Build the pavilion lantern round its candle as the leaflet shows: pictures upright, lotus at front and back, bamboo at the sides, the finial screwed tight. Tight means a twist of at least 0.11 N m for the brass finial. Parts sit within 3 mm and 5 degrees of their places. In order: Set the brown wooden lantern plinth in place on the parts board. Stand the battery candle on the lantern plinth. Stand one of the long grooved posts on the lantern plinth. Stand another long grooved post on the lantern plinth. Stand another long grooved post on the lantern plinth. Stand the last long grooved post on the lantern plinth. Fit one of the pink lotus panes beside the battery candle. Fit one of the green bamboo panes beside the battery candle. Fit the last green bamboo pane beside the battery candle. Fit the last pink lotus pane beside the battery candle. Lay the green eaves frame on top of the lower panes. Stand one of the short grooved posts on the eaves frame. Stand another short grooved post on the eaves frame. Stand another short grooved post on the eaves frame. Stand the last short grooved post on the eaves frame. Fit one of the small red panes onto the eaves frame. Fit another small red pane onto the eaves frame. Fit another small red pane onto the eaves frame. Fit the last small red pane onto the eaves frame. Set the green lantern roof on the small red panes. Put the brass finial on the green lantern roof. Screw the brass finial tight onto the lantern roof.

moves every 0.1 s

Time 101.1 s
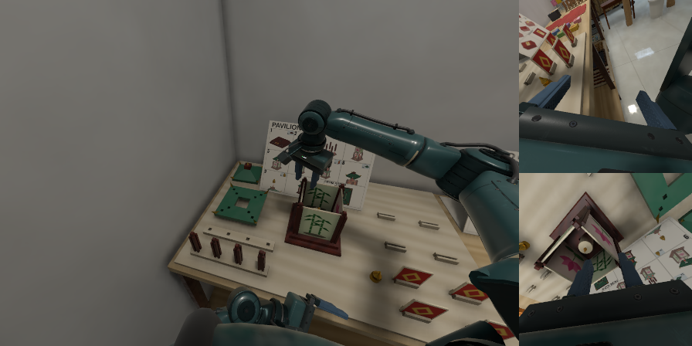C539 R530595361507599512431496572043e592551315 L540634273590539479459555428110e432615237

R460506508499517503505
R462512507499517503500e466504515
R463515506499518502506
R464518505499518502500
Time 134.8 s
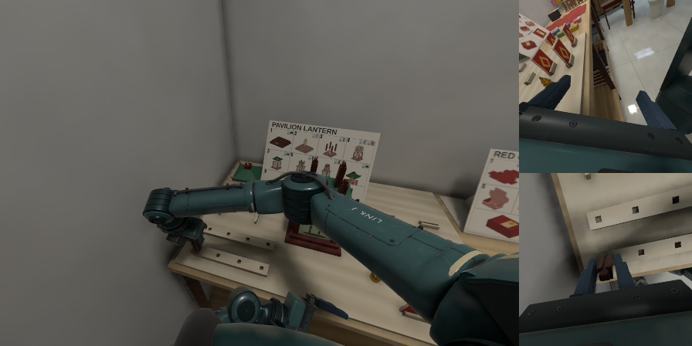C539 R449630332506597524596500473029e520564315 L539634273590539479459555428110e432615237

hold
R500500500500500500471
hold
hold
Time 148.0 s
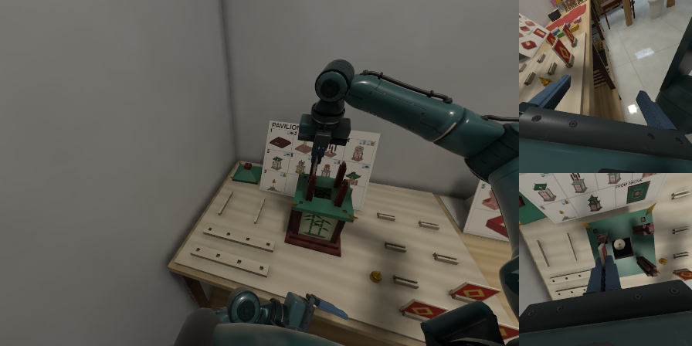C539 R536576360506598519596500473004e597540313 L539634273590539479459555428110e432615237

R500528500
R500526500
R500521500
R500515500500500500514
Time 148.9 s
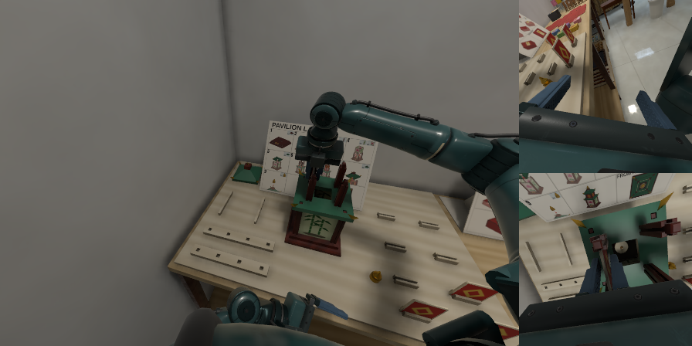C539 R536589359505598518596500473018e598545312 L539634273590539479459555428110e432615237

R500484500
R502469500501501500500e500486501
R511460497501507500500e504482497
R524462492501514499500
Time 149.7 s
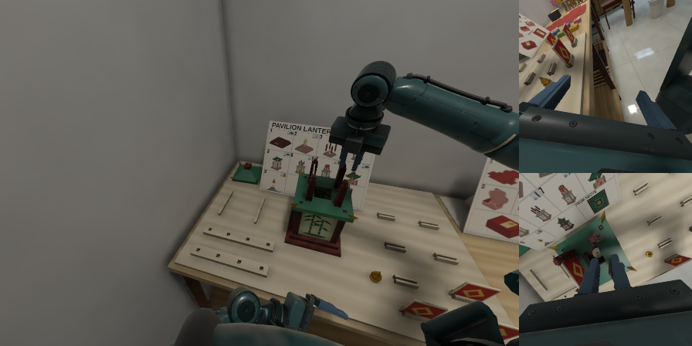C539 R559575351515597518582498442021e609539302 L539634273590539479459555428110e432615237

R544519474500518498500
R543521473501519497500
R543522472501519498500
R542523472501518498500
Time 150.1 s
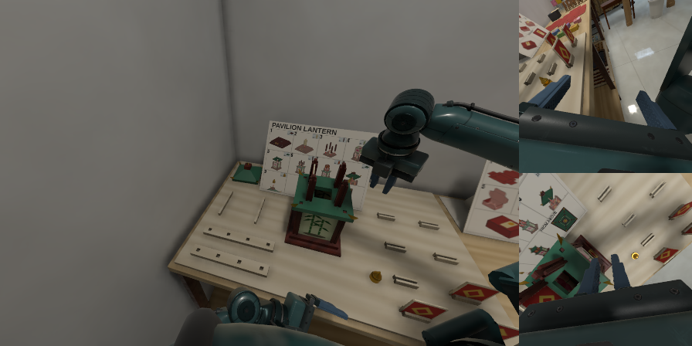C539 R577584339522596514563497422021e621541286 L539634273590539479459555428110e432615237

R541523472501518498500
R541523472501518498503
R541523472500518498500
R541523472501518498500e510495460
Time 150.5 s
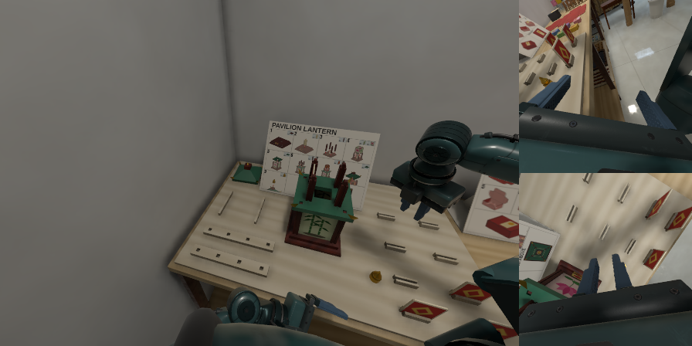C539 R595594327528596508540496408024e628539268 L539634273590539479459555428110e432615237

R540523472501518498500e507496461
R541522472501518498500e504496464
R541523471501518497500
R540523472501518498500
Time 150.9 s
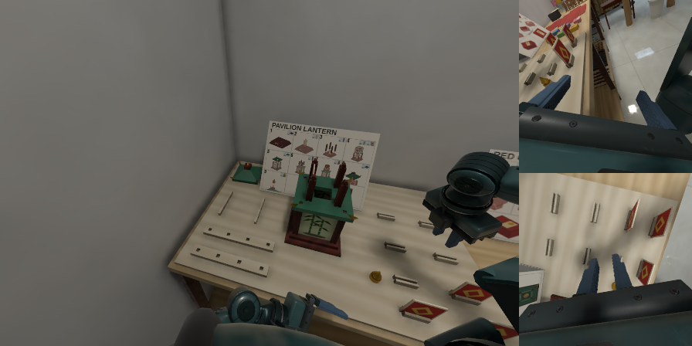C539 R612604315533594502514497401024e630537252 L539634273590539479459556428110e432615237

R541523471501518498500
R541522471501518498503
R540522472501518498500
R538523473501518498500
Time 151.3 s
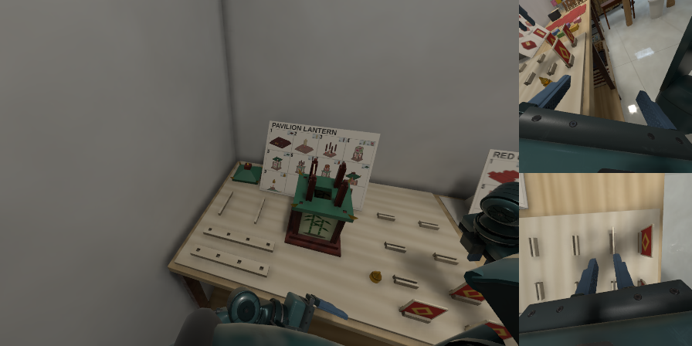C539 R629614304535594494487499401027e629533241 L539634273590539479459555428110e432615237

R529523479501515498500
R519521486501511498500
R509512494500506499500
hold
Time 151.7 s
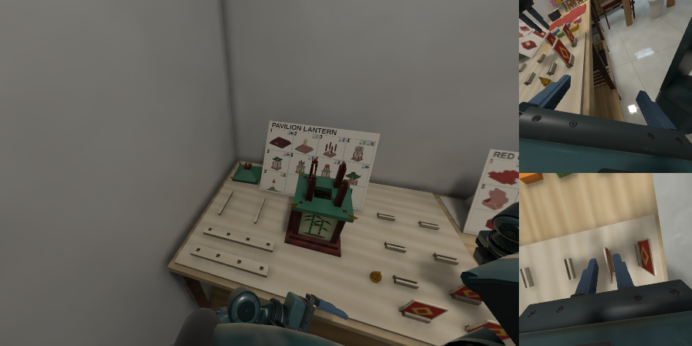C539 R636621299535593490473500404027e629533239 L539634273590539479459555428110e432615237

R499500500
hold
hold
hold
R500513500500500500497e501505504
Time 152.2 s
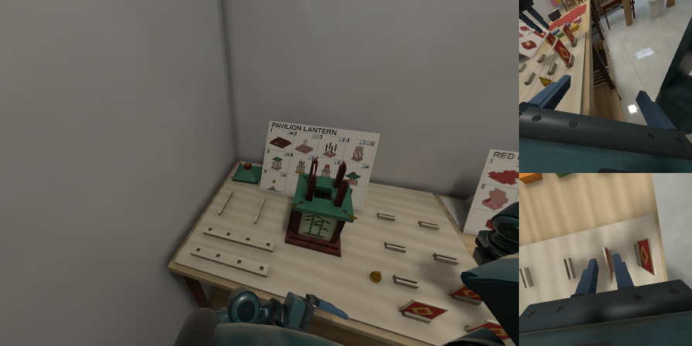C539 R636621299535593490473499404027e629533240 L539634273590539479459555428110e432615237

R500525500500500500494
R501527501
R500521500500500500497
R500513500
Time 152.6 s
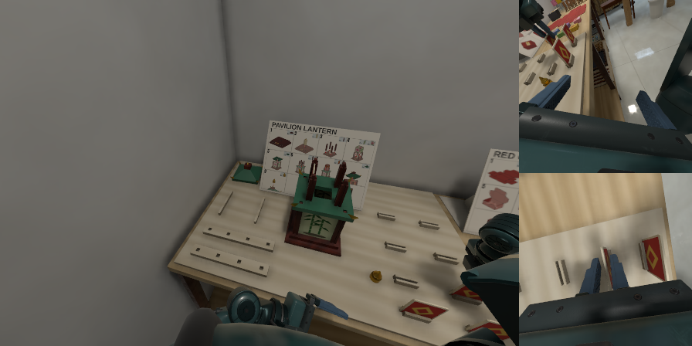C539 R636630298535593489473499404018e630535245 L539634273590539479459555428110e432615237

R500505500
R500502500
hold
R500500500501500500483
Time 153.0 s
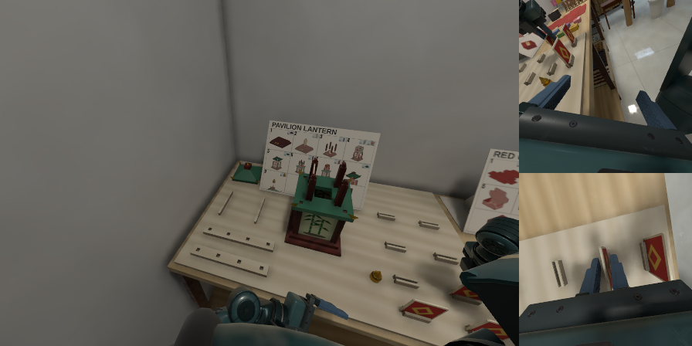C539 R636632299535593489473499404018e630535246 L539634273590539479459555428110e432615237

hold
R500500500500500500500
hold
R500492500500499500500
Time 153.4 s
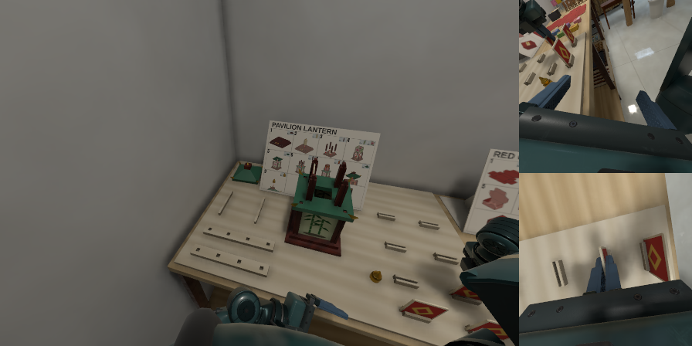C539 R636632299535593490473500404004e630535246 L539634273590539479459555428110e432615237

R499478501500497500500
R495466504500493500500
R489460511500487500500e498496483
R482461518500483500500e499498490
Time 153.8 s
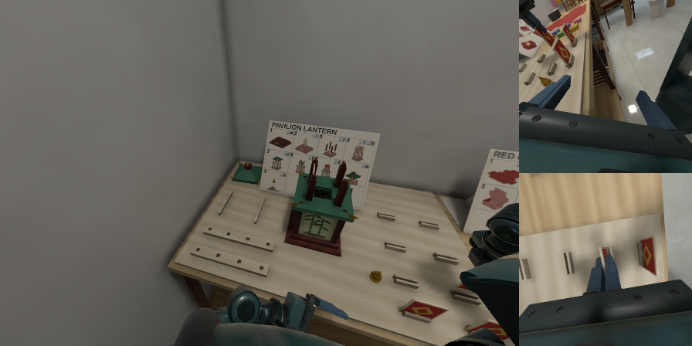C539 R634620301536593494483500401004e629533239 L539634273590539479459555428110e432615237

R476466523500483500500e500501502
R473470526499483499500e502503509
R471471528499482499500
R471470528500482500500
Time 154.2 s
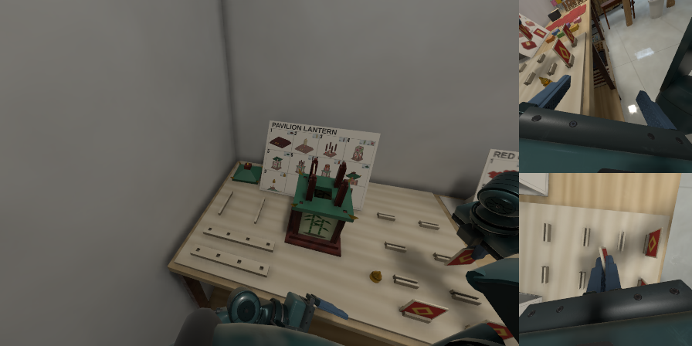C539 R623606311537593503510500400004e629534242 L540634273590539479459555428110e432615237

R471471527500482500500
R471471527500482500500
R471471527500483500500
R471471527500483501500
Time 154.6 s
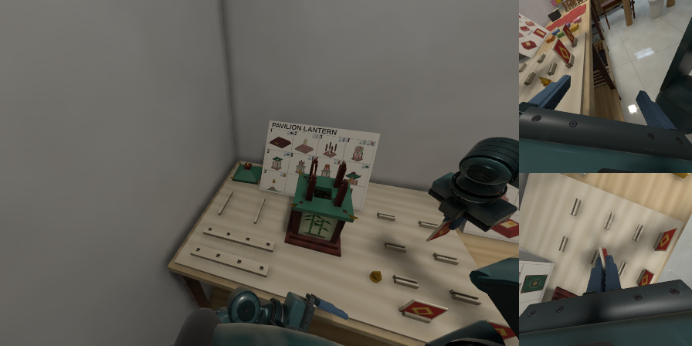C539 R610593323535593513535500406004e630536251 L540634273590539479459555428110e432615237

R471471527500482500500
R471470527500482500500
R470470527500482500500
R471471526500483500500
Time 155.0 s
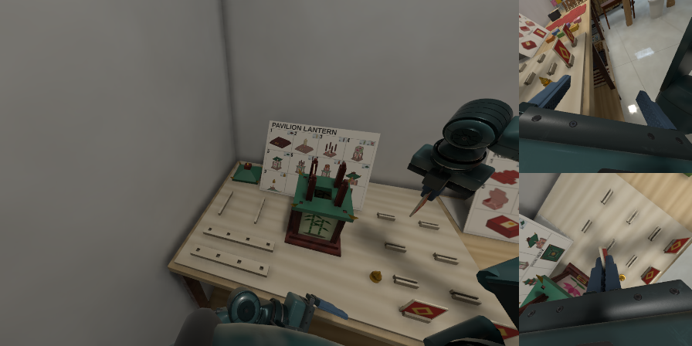C539 R598580334530593522559500419004e629538264 L540634273590539479459555428110e432615237

R470472526500482500500
R468473526500482500500
R465475525501482500500
R462478523501482500500
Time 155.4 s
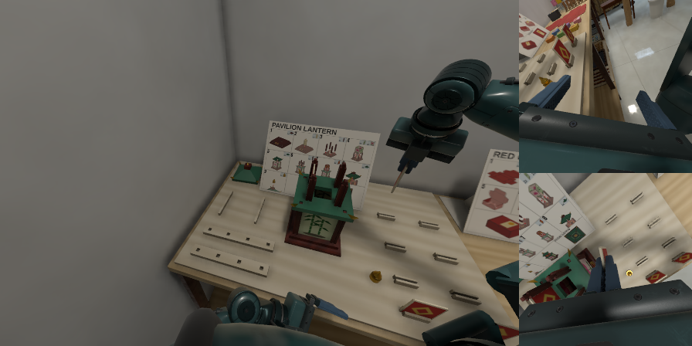C539 R584569345523593529578500438004e624539280 L539634273590539479459555428110e432615237

R460482521500483500500
R456487519500483500500e480496534 Le500500501
R453492516500482500500
R458497511500484500500
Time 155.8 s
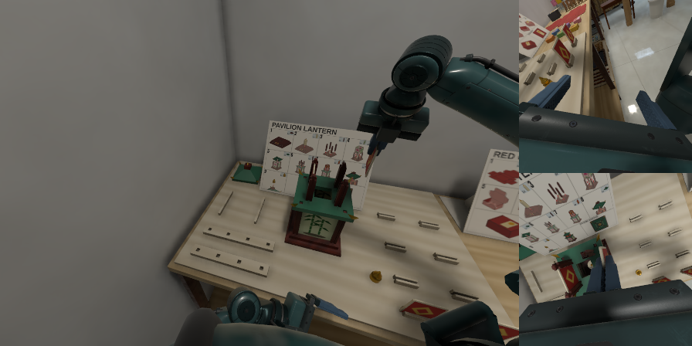C539 R566562353515593534591500460004e616538294 L540634273590539479459555428110e432615237

R467503508500486500500
R480506505501491500500
R491504502500496501500
hold
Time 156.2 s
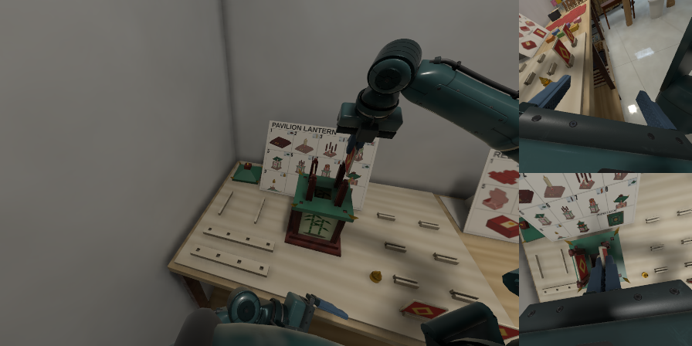C539 R556564355510593536596500473004e611539300 L540634273590539479459555428110e432615237

hold
hold
R500502500
R500504500
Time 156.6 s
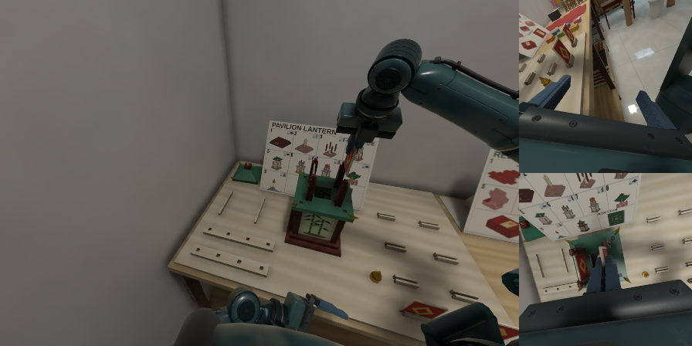C539 R556564355510593536596500473004e612539299 L539634273590539479459555428110e432615237

R500508499
R500510499
R500512500
R500511500
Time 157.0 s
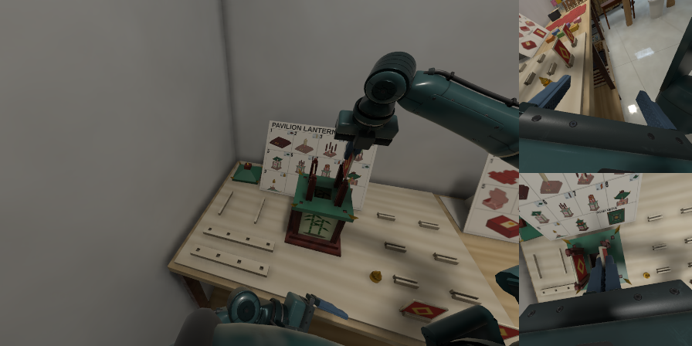C539 R556569355510593536596500473004e612540299 L539634273590539479459555428110e432615237

R500507500
hold
hold
hold
R500507500
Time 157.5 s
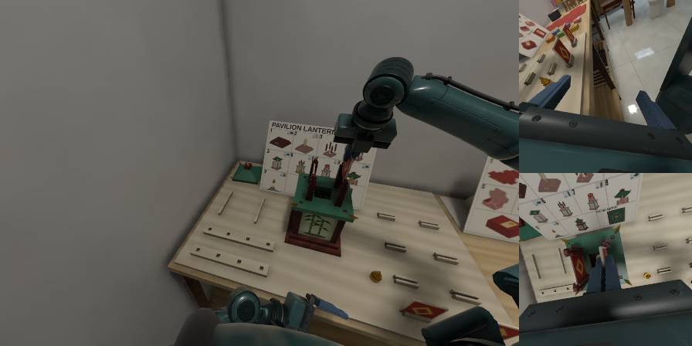C539 R556570355510593536596500473004e612541298 L539634273590539479459555428110e432615237

R500516500
R500524500
R500527500
R500528500
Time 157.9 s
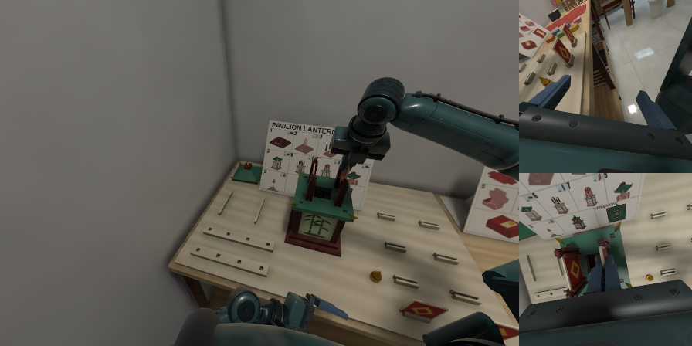C539 R556579355510593535596500473004e613543297 L539634273590539479459555428110e432615237

R500526500
R500521500
R500515500500500500514
R500508500
